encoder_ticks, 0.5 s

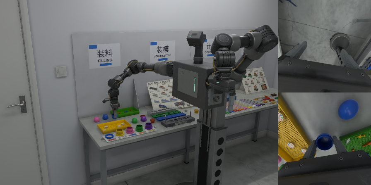R joints 89 69 -123 81 -57 5 -66, 431 -603 856, 0 0 -100, -17 -98 0, 53. L joints 0 138 4 108 -75 46 116, 358 522 1286, 0 0 -100, 0 -100 0, 110. Torso joints 802. Base. Camera 1178 1307 1660, -44 -85 -28, -89 46 0
3059,2828,651,2967,1404,2102,1295,53,2044,3617,2096,3272,1199,2572,3370,110,802,0,0,2048

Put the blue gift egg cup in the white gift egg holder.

3126,2762,658,3047,1341,2085,1420,50,2044,3618,2096,3271,1198,2573,3369,110,801,0,0,2048
